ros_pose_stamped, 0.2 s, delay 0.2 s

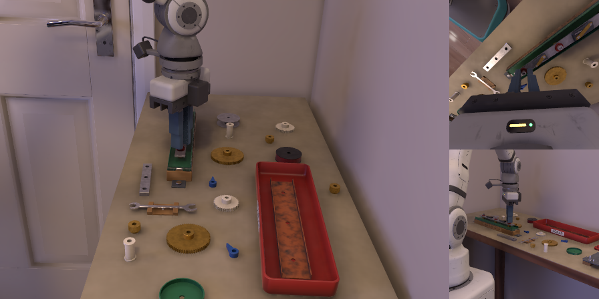R 514 61 61, 0 0 -100, 73 69 0, 13. Base. Camera 367 -687 444, 26 85 -47, 96 -27 5
pose: {position: {x: 0.5142, y: 0.0612, z: 0.0608}, orientation: {x: 0.397, y: 0.918, z: 0.001, w: 0.002}}
gripper: {position: 0.0130}
base: {forward: 0.0000, left: 0.0000, turn_left: 0.000}

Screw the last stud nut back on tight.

pose: {position: {x: 0.5137, y: 0.0611, z: 0.0607}, orientation: {x: 0.418, y: 0.909, z: 0.001, w: 0.002}}
gripper: {position: 0.0012}
base: {forward: 0.0001, left: 0.0000, turn_left: 0.000}
